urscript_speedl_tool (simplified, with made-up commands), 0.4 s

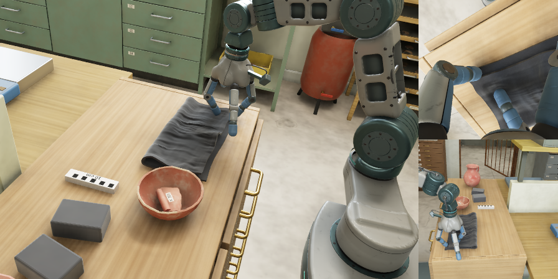R 111 553 895, 0 100 0, -100 0 -6, 35, tips 0 -27 157, 123 0 139, 0 27 157, -124 0 138. Camera 578, 7 59 80, 99 -11 0

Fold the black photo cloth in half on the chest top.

speedl(in_tool([0.000, 0.013, 0.001, 0.00, 0.00, 0.00]), a=5)
rq_move(225)
set_thumb([0.000, 0.011, 0.000])
set_index([0.000, 0.000, 0.000])
set_middle([0.000, -0.010, 0.000])
set_ring([0.000, 0.000, 0.000])
